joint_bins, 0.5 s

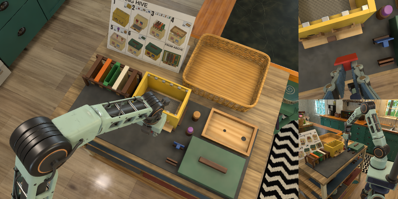R joints 25 28 -13 105 9 46 -26, 433 -277 150, 3 -2 -100, -26 -96 1, 15. Torso joints 443. Base. Camera 123 -326 1131, 41 8 -91, 18 -98 0

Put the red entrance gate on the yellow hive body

99 144 132 100 126 139 166 0 128 128 128 128
